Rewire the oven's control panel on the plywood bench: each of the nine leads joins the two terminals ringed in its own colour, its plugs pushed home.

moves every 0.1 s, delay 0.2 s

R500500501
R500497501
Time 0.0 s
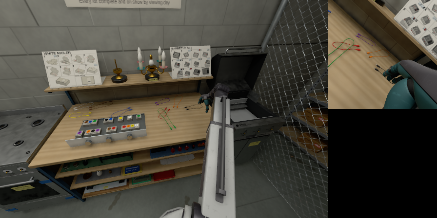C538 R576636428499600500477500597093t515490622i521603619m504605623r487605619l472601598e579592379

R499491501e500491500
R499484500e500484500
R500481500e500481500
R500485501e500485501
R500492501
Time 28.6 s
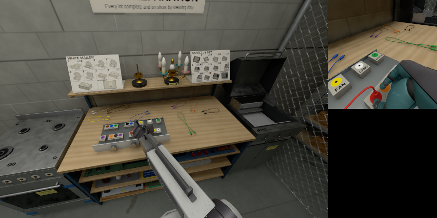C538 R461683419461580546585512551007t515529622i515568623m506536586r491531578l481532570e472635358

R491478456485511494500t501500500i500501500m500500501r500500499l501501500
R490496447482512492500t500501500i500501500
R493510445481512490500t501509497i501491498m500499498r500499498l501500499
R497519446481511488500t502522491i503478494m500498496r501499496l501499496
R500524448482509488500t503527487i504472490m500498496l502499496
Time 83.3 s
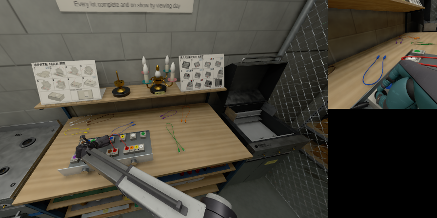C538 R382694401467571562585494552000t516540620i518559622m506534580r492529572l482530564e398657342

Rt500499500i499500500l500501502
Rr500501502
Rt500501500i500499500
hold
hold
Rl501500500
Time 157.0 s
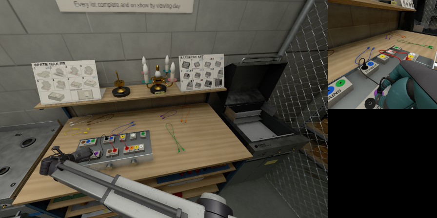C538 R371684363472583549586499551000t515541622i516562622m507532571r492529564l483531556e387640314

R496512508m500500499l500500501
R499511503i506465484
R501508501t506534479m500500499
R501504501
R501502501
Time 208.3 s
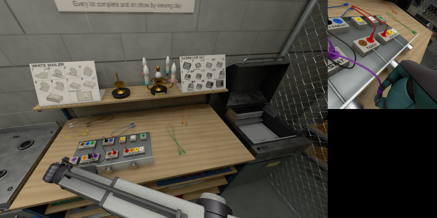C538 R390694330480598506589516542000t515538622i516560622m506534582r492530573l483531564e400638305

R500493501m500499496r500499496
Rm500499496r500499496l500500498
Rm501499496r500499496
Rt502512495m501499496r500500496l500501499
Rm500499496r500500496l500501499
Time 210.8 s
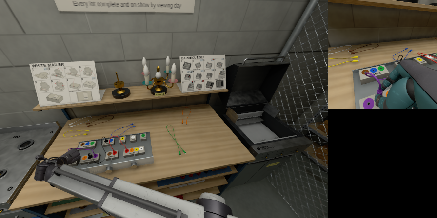C538 R351681353451583527549500587000t515539621i516561622m507532571r492528564l483531556e388638307

R495506505500500501500t503515494i502485496r500501499l501500502
R488512508500500502500t505525487i505473490m500500501l501500503
R485514510501500502500t506533480i507465483l501500502
R486513509501500502500t506534480m500501500
R492512506t506535479i507465483m500500499
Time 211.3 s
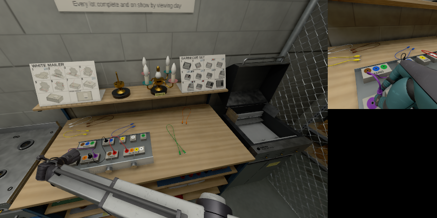C538 R348684355450582528549501587000t515539622i516559622m507532571r492529565l483531557e386640308

R498511503l501500500
R501507501r499500498
R501504500
hold
hold
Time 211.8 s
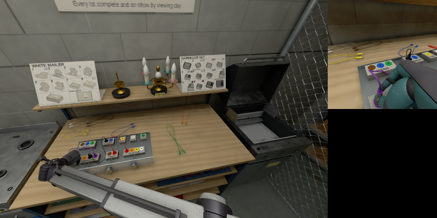C538 R345690357449581528549501587000t515539621i516559622m507532570r492529565l483531557e383647310

hold
R501501502
R501503502
R500504502
R500504501
R501505501
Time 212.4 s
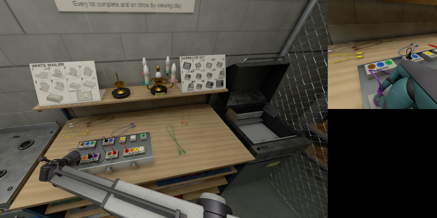C538 R345691357449581528549501587000t516539621i516559622m507532570r492529565l483531557e383647310

R501506501
R501507501
R500508501
R500510501
R500511501
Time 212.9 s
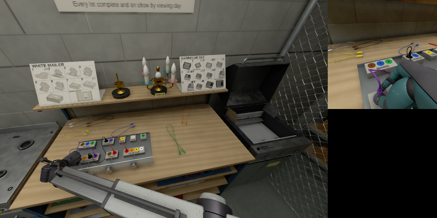C538 R344692357449581529549500587000t517540621i516560622m507532570r492529565l483531557e382649310

hold
hold
R500505502t502519492i503481494r500500499l500500501
R500503502t499500500i499500500r500500499l501500500
R500501502t500499500i500501500r499500500l501500500
R500500501i499501500r499500500l501500500
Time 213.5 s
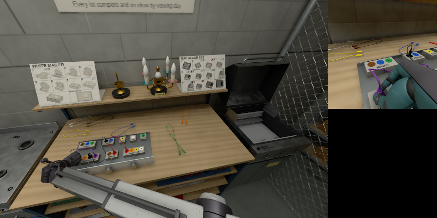C538 R344694358449581529549500587000t517539622i517560622m507532570r492529565l483531557e382650311

Rt500500499i500501500r499500500
Rt500500499r500500499
Rt500496500i499504501m500500501r501500500l500500501
Rt499492500i499506501m500500503r500500503l499500505
Rm499502511l500499507
Rt499496500i500501500m500501508r499502509l500501507
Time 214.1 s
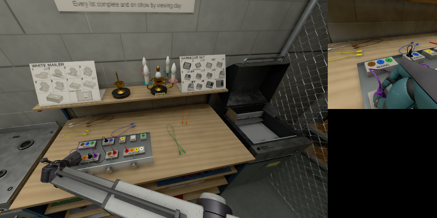C538 R341693353449581528549501587000t517536621i516563622m507532570r492529565l483531557e380650306

Ri500498500m500501505l500501504
Rm500501505r500502506l500501503
R502498501t499499501i499500500m499503508r500501505l500501507
R508488497i500501500l500501506
R515474494l500501505
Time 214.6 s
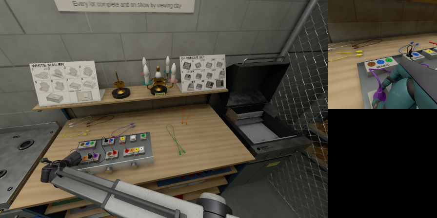C538 R345694357449581528549501587005t516530622i515565623m507534581r491531575l482531565e383650310

R518457498500499499500
R519447506501497497500
R526455523503494492500
R535469538504492488500
R541479546505490485500
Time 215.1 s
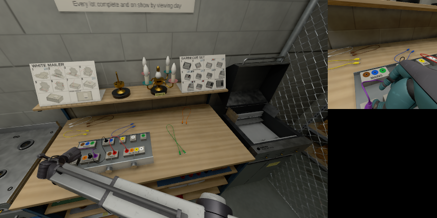C538 R353674357451583528546498589007t515529622i515566623m506536587r491531579l482532570e393632312

R544484547506489484500
R547487545506490484500
R548487542505490484500
R550486540505490483500
R550487538506491483500
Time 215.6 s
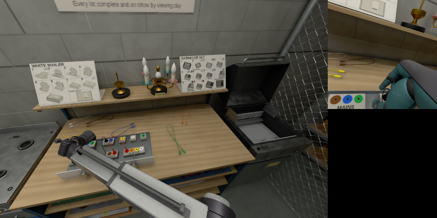C538 R374665378468591528528481594007t515529622i515566623m506536587r491531579l482532570e408625326

R546488533505492484500
R540490527504494486500
R531492520503495490500
R522495513502497493500
R512497507502499496500
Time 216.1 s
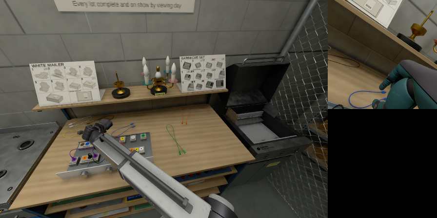C538 R401658398492594533503467595007t515529622i515566623m506536587r491531579l482532570e429620341

hold
R501500501
hold
B500501500
B500508500
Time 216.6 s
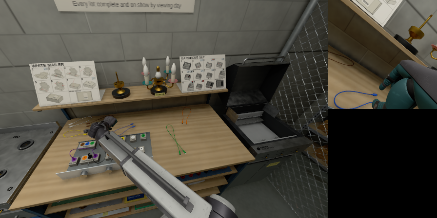C538 R405657400496594534499465594007t515529622i515566623m506536587r491531579l482532570e431620342

B500520500
B500533501
B501543501
B501547500
B501544500
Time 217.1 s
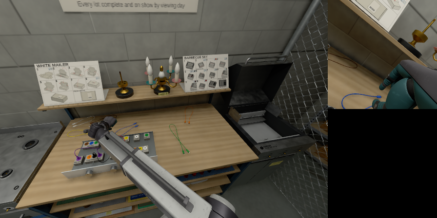C538 R404663399495594534499465594007t515529622i515566623m506536587r491531579l482532570e432626342

B500537501
B500526500
B500512500
hold
hold
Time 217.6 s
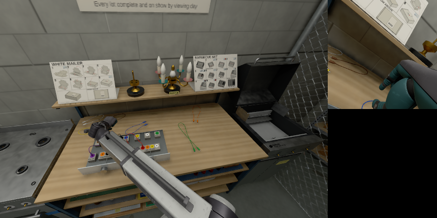C538 R403657400496594535500465594007t515529622i515566623m506536587r491531579l482532570e430619342

hold
hold
hold
hold
hold
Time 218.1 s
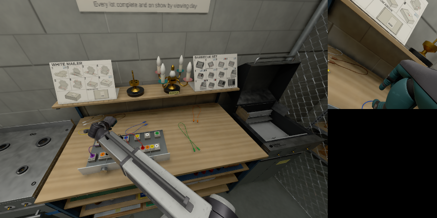C538 R403657402496594535499465594007t515529622i515566623m506536587r491531579l482532570e429620344

R506505512500498495500
R512511525500496490500
R519517537500495485500
R525520544500493481500
R529523547500493480500
R531523546499493480500
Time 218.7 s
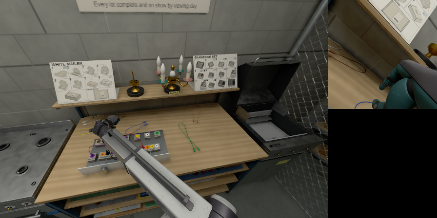C538 R410663413510593535487467593007t515529622i515566623m506536587r491531579l482532570e432625357

R532522545498493481500
R533522544498492481500
R535522542498492481500
R537522541498493481500
R538521540498493482500
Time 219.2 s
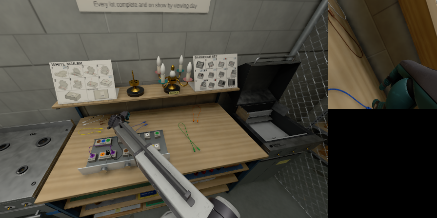C538 R427675437538585536463479590007t515529622i515566623m506536587r491531579l482532570e439635379

R538522539497493483500
R534523533497494485500
R528522526498495487500
R516521515499497492500
R507519506
